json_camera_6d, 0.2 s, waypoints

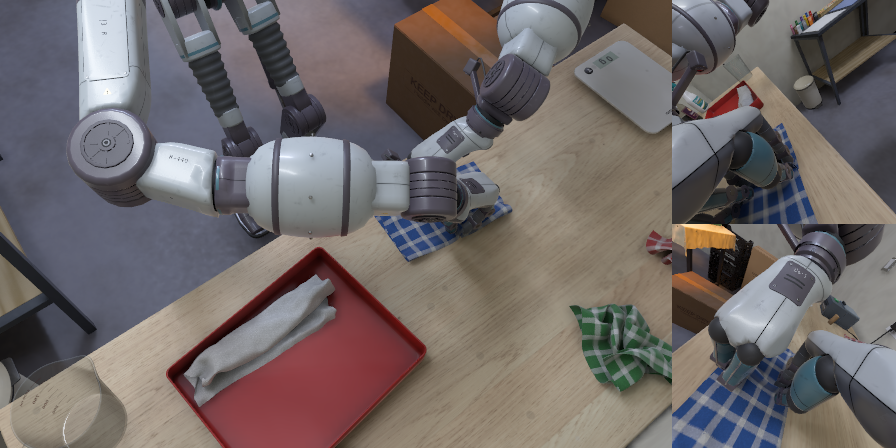R 223 -4 1064, 0 50 87, 87 -43 24, 0, tips 22 45 154, 31 63 155, 6 66 155. L 174 -71 1103, 0 50 86, 86 -43 26, 0, tips 22 -46 154, 30 -65 155, 10 -63 156. Base. Camera 1790, 0 -50 -87
{"right": {"position": [0.223, -0.004, 1.064], "rotation": [-0.496, -0.751, 0.436, 0.868, -0.432, 0.244], "gripper": 0.000, "thumb": [0.022, 0.045, 0.154], "index": [0.031, 0.063, 0.155], "middle": [0.006, 0.066, 0.155]}, "left": {"position": [0.174, -0.071, 1.103], "rotation": [-0.504, -0.746, 0.435, 0.864, -0.435, 0.255], "gripper": 0.000, "thumb": [0.022, -0.046, 0.154], "index": [0.030, -0.065, 0.155], "middle": [0.010, -0.063, 0.156]}, "base": [0.000, 0.000, 0.000]}

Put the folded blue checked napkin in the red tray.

{"right": {"position": [0.223, -0.002, 1.066], "rotation": [-0.496, -0.751, 0.435, 0.868, -0.432, 0.245], "gripper": 0.000, "thumb": [0.026, 0.084, 0.137], "index": [0.028, 0.038, 0.143], "middle": [0.007, 0.053, 0.148]}, "left": {"position": [0.174, -0.071, 1.105], "rotation": [-0.504, -0.749, 0.430, 0.864, -0.435, 0.254], "gripper": 0.000, "thumb": [0.026, -0.084, 0.137], "index": [0.029, -0.041, 0.143], "middle": [0.007, -0.049, 0.148]}, "base": [0.000, 0.000, 0.000]}
